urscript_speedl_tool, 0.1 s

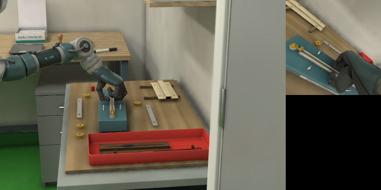R -106 564 1565, 0 100 -3, 100 1 5, 4, tips 17 33 106, 18 61 108, 7 43 74, -10 40 65, -22 40 57. Base. Camera 623, 0 32 95, 100 0 0

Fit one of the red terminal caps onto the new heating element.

speedl(in_tool([0.012, -0.002, -0.017, 0.00, 0.00, 0.00]), a=5)
rq_move(245)
set_thumb([0.000, 0.000, 0.000])
set_index([0.000, 0.000, 0.000])
set_middle([0.000, 0.000, 0.000])
set_ring([0.000, 0.000, 0.000])
set_little([0.000, 0.000, 0.000])
set_base([0.000, 0.000, 0.00])
